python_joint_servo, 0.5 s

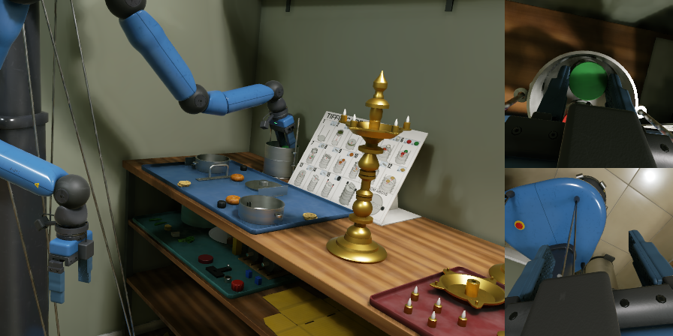R joints 0 -36 111 0 -74 0, 190 -216 748, 0 0 -100, 0 -100 0, 94. L joints 49 34 68 0 -78 1, 505 699 955, 27 31 -91, 76 -65 1, 46. Torso joints 743. Base. Camera 785 -1124 1308, -21 95 -24, 97 24 8
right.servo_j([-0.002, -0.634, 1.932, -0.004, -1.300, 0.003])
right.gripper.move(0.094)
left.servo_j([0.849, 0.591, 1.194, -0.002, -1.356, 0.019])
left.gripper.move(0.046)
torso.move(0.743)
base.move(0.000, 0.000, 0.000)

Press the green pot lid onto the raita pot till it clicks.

right.servo_j([-0.014, -0.632, 1.932, -0.006, -1.304, 0.016])
left.servo_j([0.849, 0.596, 1.154, -0.001, -1.324, 0.019])
left.gripper.move(0.037)
